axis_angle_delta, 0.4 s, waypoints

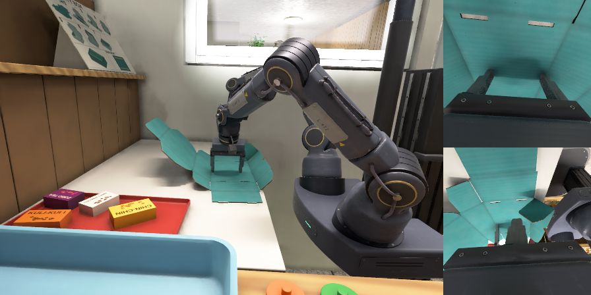R 375 -337 115, -1 51 -86, -100 -2 0, 0. L 416 -158 17, 1 -32 -95, 100 1 0, 91. Base. Camera 462 725 323, -3 -97 -25, -100 2 3

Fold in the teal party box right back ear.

right position: 7.4 -4.6 -1.6; rotation: 1.00 -0.01 0.04 4.2; gripper: 0.0
left position: -0.3 0.0 -1.2; rotation: 0.97 0.21 0.11 0.5; gripper: 9.2
base: 0.0 0.0 0.0
